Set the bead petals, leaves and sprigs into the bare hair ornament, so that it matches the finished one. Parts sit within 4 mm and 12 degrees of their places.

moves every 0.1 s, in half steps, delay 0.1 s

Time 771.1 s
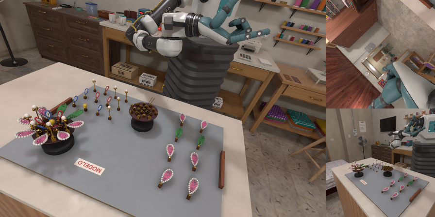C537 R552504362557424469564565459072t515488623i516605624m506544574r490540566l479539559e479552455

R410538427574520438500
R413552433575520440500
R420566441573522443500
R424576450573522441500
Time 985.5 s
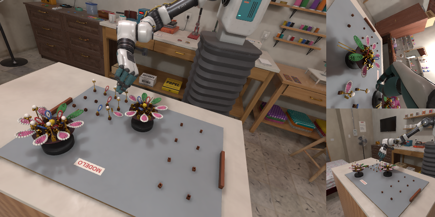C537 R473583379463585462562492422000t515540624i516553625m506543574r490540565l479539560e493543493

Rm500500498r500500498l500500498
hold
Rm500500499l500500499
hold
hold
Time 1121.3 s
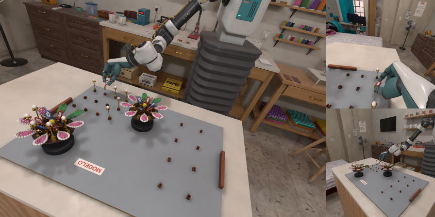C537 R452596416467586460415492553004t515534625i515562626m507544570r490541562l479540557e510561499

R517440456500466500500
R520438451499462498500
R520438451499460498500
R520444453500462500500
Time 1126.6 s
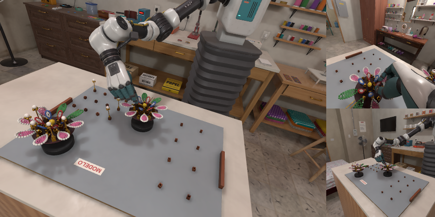C537 R488584371552586503517493402004t515534625i515562626m507544570r490541562l479540557e503541458

R505504503496494501500
R504502501
R503502503
R501500504
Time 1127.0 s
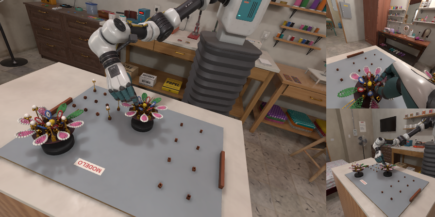C537 R488586371551586503520491402004t515534625i515562626m507544570r490541562l479540557e504540457

R502500506
R503498503
R504498501
R504498501
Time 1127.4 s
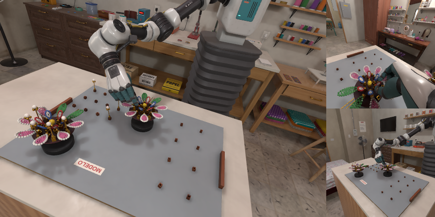C537 R488586371551586503520491402004t515534625i515562626m507544570r490541562l479540557e504540457

R503498503
hold
Rt499504499
hold
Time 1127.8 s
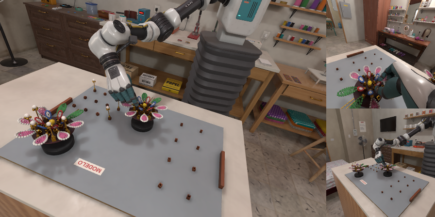C537 R488587371551586503520491402004t515534625i515562626m507544570r490541562l479540557e504540457

R503496503
hold
hold
R503498503
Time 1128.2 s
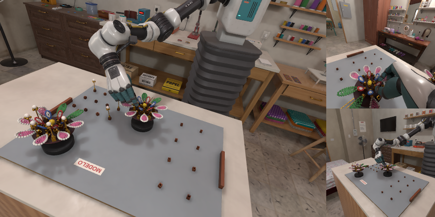C537 R488587371551586503520491402004t514534625i515562626m507544570r490541562l479540557e504540457

hold
R503500503
R503500503
R505500503
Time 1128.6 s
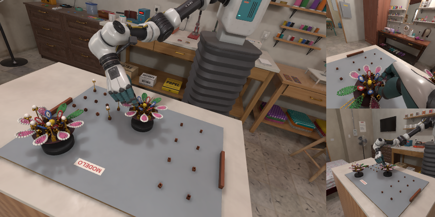C537 R488588371551586503520491402004t514534625i515562626m507544570r490541562l479540557e504540457

R505500503
hold
hold
hold
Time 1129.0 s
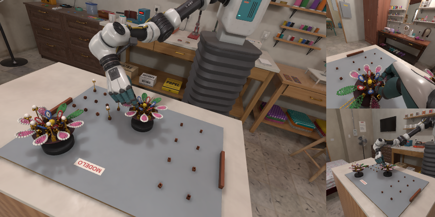C537 R488588371551586503520491402004t514534625i515562626m507544570r490541562l479540557e504541457

Rt500502499i500498499
Rt501500500i500499500
Rt500498500i500502500
Rt500496500i500504500
Rt500493500i500506500m500500501r500500501l500500501
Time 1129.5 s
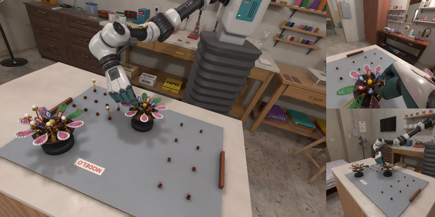C537 R488588371551586503520491402006t515532625i515563626m507544570r490541562l479540557e504541457

Rt500495500i499504500m500500502r500500502
Rt500498500i499500500l500500502
Ri500498500m500500502r500500502
R501494502m500500502
R501490502501502502500r500499501l500499501
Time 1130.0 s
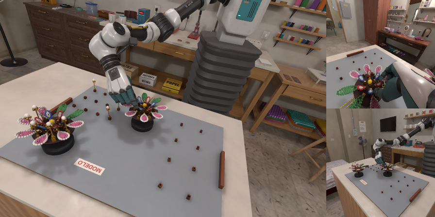C537 R488588371551586503520491402012t515528625i515566626m507543572r490541565l478540559e504540456

R495480504499510504500r500499501
R488468508499520511500
R482456509500526515500
R478450510500532516500
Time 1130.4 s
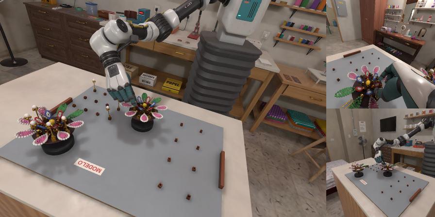C537 R486584371547588498511492401012t515528625i515566626m507543574r490540566l478539559e501543466

R477454508501534518500
R477468506501536520500
R476482504501536520500
R476492504503536518500
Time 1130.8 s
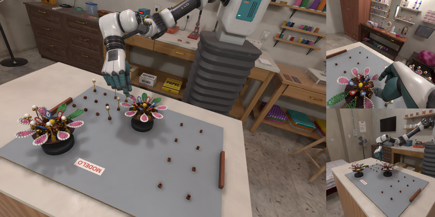C537 R481577372535593490491493401012t515528625i515566626m507543574r490540566l478539559e498544474

R476496504505536517500
R476500504507536519500
R476512504509536518500
R476530502509534518500
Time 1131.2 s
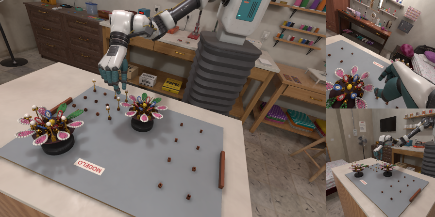C537 R473577373517598486463493407012t515528625i515566626m507543574r490540566l478539559e501549477

R473548501511536518500
R473560501511536518500
R478562502510532514500
R482554503509524512500
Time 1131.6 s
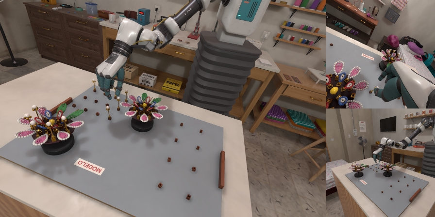C537 R468586373504599490444494417012t515528625i515566626m507543574r490540566l478539559e508555472

R488536503507516509500
R497522503504510505500
R501508502
R502500501
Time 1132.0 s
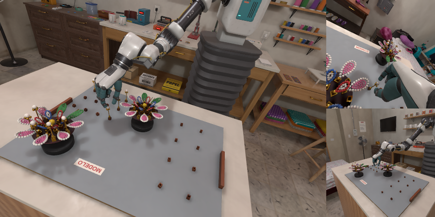C537 R465595374498600495434495425012t515528625i515566626m507543574r490540566l478539559e514558468

hold
hold
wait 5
R498498499505500495500
R495500497508500490500
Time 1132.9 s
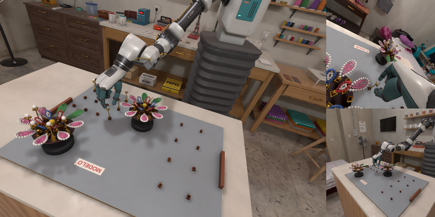C537 R464596374499600496434496425012t515528625i515566626m507543574r490540566l478539559e515557467

R493502498508498490500
R496506499506498490500
R498506499
R500508500501500498500
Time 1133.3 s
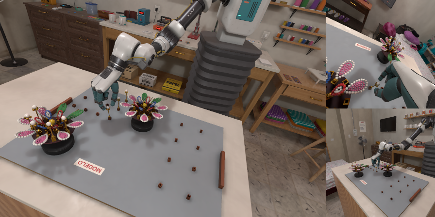C537 R463598373505600500434504425012t515528625i515566626m507543574r490540566l478539559e514555463

R502506501
R503504503
hold
R502500501
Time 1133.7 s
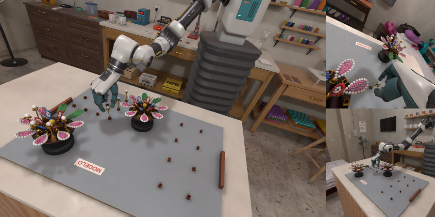C537 R463600373506600501434504425012t515528625i515566626m507543574r490540566l478539559e514555462

hold
Rt500507500i500493500
hold
Rt501507499i501493499
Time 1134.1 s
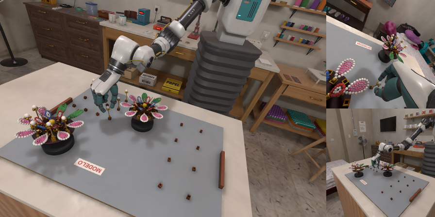C537 R463600373506600501434504425008t515531625i515563626m507543574r490540566l478539559e515555462

Rt500507499i501493499
Rt501505499i501495499r500500499
Rm500500498r500500498l501500498
hold
Rm500500497r500501498
hold
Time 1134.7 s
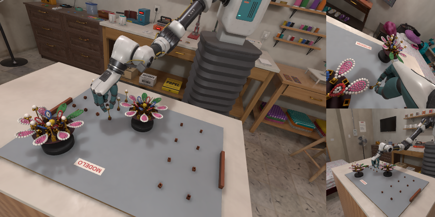C537 R463600373506600501434504425003t515533625i516560626m507544571r491541563l479539558e515555462

hold
R508496506494502510500
R513496509490502517500r499500499l500501499
R512496507492500515500
R507494504
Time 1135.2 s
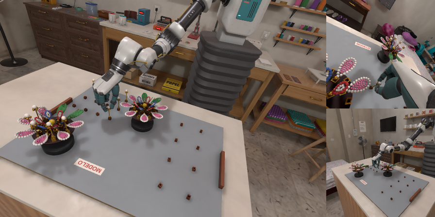C537 R464600374498600497434496425003t515534625i516560626m507544571r490541563l479540557e516558467

R502492501
R502490501
R502482501
R502474501
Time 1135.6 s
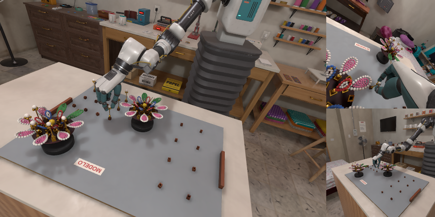C537 R464599374497600496434495425003t515533625i516560626m507544571r490541562l479540557e516558467

R502468501
R503462497
R510454485
R518448468
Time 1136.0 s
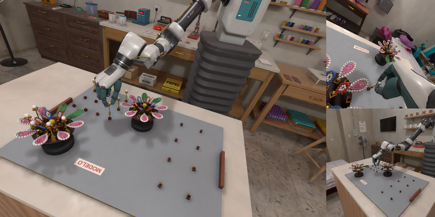C537 R464594373497600496434495425003t515533625i516560626m507544571r490541562l479540557e514557467

R532444443
R543442430
R555438429
R559440444
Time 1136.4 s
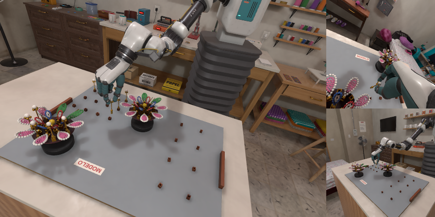C537 R470583363497600496434495425003t515533625i516560626m507544571r490541562l479540557e520554455

R561448467
R561460487
R561484510
R559508527
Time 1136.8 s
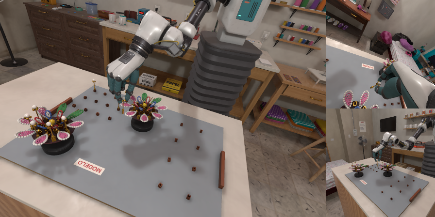C537 R483572354497600496434495425003t515533625i516560626m507544571r490541562l479540557e529553446

R551522534
R538522531
R522516521
R511506509
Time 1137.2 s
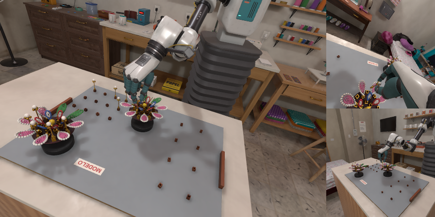C537 R493577361497600496434495425003t515533625i516560626m507544571r490541562l479540557e533560453

hold
hold
hold
hold
hold
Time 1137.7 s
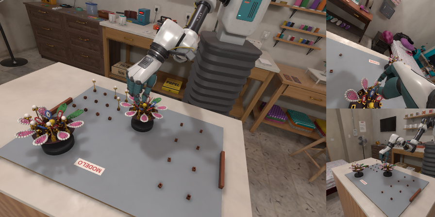C537 R493578361497600496434495425003t515533625i516560626m507544571r490541562l479540557e533560453

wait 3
R501498504500502500500
R501500504
R503504503501502502500
R502504501
R502506501
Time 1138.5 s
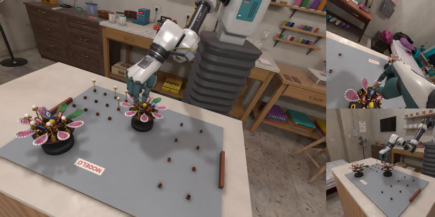C537 R493579361496600496433495426003t515533625i516560626m507544571r490541562l479540557e534560453

R502504501
R503504503
hold
R502500501
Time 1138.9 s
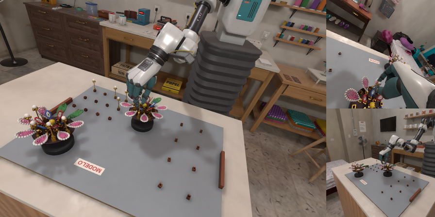C537 R493580361496600496433495426003t515533625i516560626m507544571r490541562l479540557e534561453

hold
R502498501
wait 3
R503498503
R503500503
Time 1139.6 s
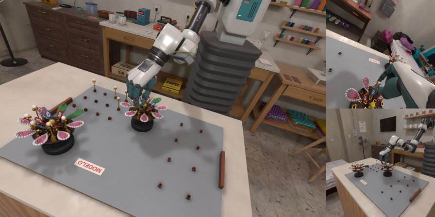C537 R493581361496600496433495426003t515533625i516560626m507544571r490541562l479540557e534561454

R502502501
R502502501
R502502501
hold
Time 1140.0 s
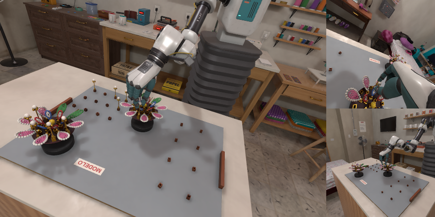C537 R493582361496600496433495426003t515533625i516560626m507544571r490541562l479540557e534561454

hold
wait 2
Rt500502499i500498499
Rt500501500i500499500
Rt500498500i500502500
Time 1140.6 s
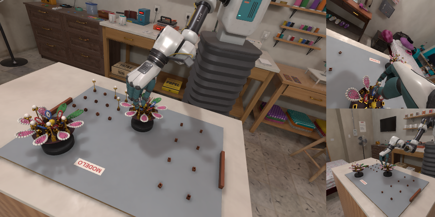C537 R493582361496600496433495426004t515533625i516560626m507544571r490541562l479540557e534561454

Rt500496500i500504500
Rt500494499i499506499m500500501r500500501l500500501
Rt500496499i499504499m500500502r500500502
Rt500499500l500500502
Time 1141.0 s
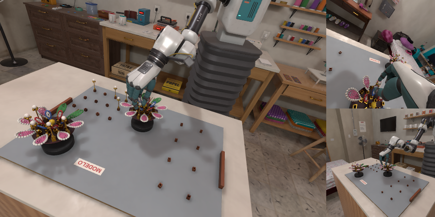C537 R493582361496600496433495426011t515528625i515565625m507544572r490541563l478540557e534561454

Rt500501500m499500502r500500502
R501496504i500499500
R496496509500502500500m500500501r500500501l501499501
R483492521500506500500t500499500i500501500m500500501r500499501
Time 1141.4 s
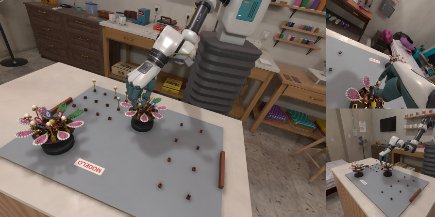C537 R493582362496600496433495426010t515529625i515565625m506544573r490541565l478540559e534561454

R465486539500512500500
R447482556498518501500
R436484567500524500500
R429486575500526500500
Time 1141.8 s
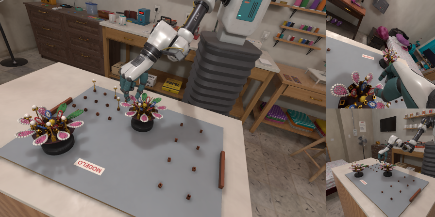C537 R484580370496600496426494433012t515528625i515566625m506544574r490540566l479539559e528562459

R428490576500526500500
R429494575500524500500
R429496575502526499500
R429496575500526500500
